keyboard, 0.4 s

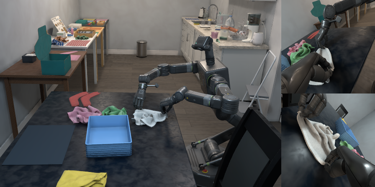R 18 857 1859, -13 99 -7, -16 -9 -98, 0, tips 16 43 122, 21 58 125, 4 57 124, -12 55 122, -28 57 109. L 198 820 1745, 4 96 27, 88 9 -47, 0, tips 16 -43 123, 21 -58 126, 4 -55 125, -12 -51 122, -27 -53 110. Base. Camera 1632, 1 37 93, 100 -2 0

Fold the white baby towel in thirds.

R> r24 e2 x1 index 0 -2 0 ring 0 -1 0 little 0 -1 0 L> a5 r15 s3 k1 j2
